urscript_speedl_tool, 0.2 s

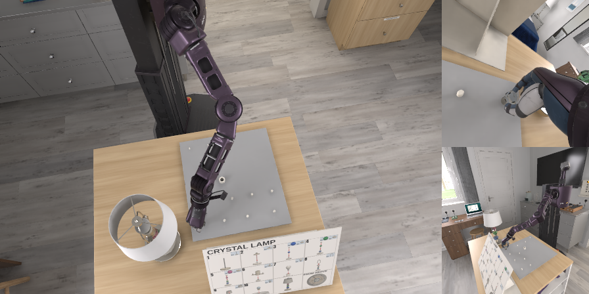R -106 1208 251, 0 100 1, -28 1 -96, 15, tips 13 20 104, 13 58 105, 5 37 62, -8 34 56, -18 33 50. Base. Camera 1248, -3 91 42, 100 3 0

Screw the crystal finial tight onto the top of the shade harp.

speedl(in_tool([0.004, -0.001, -0.001, 0.01, 0.00, -0.01]), a=5)
rq_move(215)
set_thumb([0.000, -0.011, 0.004])
set_index([0.000, 0.009, 0.004])
set_middle([-0.005, -0.001, 0.002])
set_ring([0.000, 0.000, 0.000])
set_little([0.000, 0.000, 0.000])
set_base([0.000, 0.000, 0.00])
